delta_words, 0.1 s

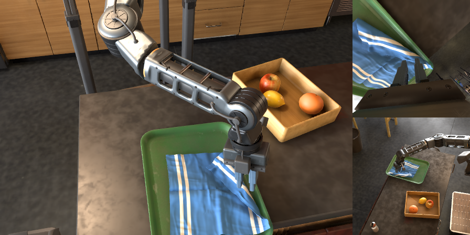R 176 677 426, 14 98 -17, 91 -19 -37, 21. Camera 750, 0 72 69, 100 0 0

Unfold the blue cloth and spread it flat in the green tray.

R left 9 down 1 away 10 tipaway 5 cw 7 tipright 5
